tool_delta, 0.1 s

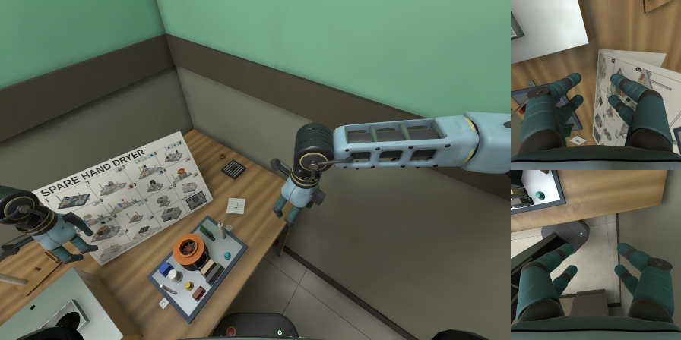R 103 470 254, 0 100 0, 72 0 70, 58, tips 18 -38 130, 19 37 131, -19 37 131, -19 -37 131. L -475 563 194, 1 100 0, -64 1 77, 39, tips 18 27 131, 19 -28 131, -19 -27 131, -19 27 131. Base. Camera 1541, 0 77 63, 100 0 0

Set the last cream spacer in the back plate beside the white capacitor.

R500500500500500500501t500500500i500501500m500501500r500499500 L576537503499501500501t500500500i500500500m500500500r500500500 B500500500
